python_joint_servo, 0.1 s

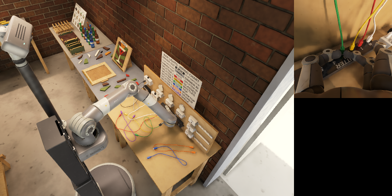R joints -21 88 -49 82 -33 -82 39, 751 11 908, 44 49 -75, -4 85 53, 5, tips 0 -17 159, 30 94 177, 0 11 160, -30 101 174. Torso joints 990. Base. Camera 19 -713 2280, 38 56 -74, 83 -56 0
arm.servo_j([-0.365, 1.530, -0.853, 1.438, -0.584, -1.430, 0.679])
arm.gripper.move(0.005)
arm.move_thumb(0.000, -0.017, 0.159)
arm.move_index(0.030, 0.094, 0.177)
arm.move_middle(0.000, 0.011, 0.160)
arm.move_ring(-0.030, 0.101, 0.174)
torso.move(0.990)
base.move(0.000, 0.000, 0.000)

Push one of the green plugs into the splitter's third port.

arm.servo_j([-0.360, 1.538, -0.855, 1.408, -0.588, -1.417, 0.691])
arm.gripper.move(0.000)
arm.move_thumb(0.000, 0.000, 0.148)
arm.move_middle(0.000, -0.015, 0.142)
arm.move_ring(-0.030, 0.100, 0.175)
